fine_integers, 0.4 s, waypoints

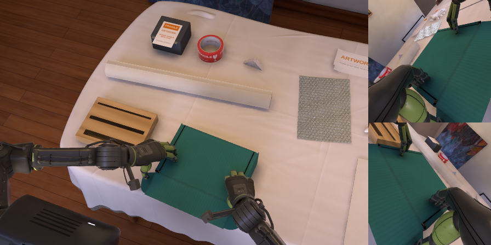R 458 -170 88, 11 6 -99, 88 46 13, 85, tips 16 -3 124, 21 97 125, 4 98 125, -13 97 122, -27 97 106. L 477 67 88, 10 -8 -99, -79 60 -13, 84, tips 15 3 124, 20 -96 126, 5 -97 125, -13 -97 122, -28 -98 106. Base. Camera -55 -309 1353, 47 24 -85, 36 -93 -7
45761,-17044,8829,15944,26272,1735,8535,1551,-288,12437,2106,9710,12486,432,9782,12519,-1282,9748,12178,-2734,9655,10630,47683,6685,8827,-13672,27656,-1845,8448,1494,289,12408,2049,-9648,12550,450,-9671,12488,-1264,-9749,12172,-2792,-9794,10572,0,0,0

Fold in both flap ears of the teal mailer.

45493,-18008,7629,14447,25136,5211,8522,1518,-380,12433,2025,9690,12535,425,9633,12551,-1280,9762,12177,-2848,9700,10644,47579,7503,7627,-12382,26493,-5578,8389,1520,293,12505,2137,-9579,12564,350,-9671,12588,-1261,-9678,12171,-2782,-9810,10583,53,39,0
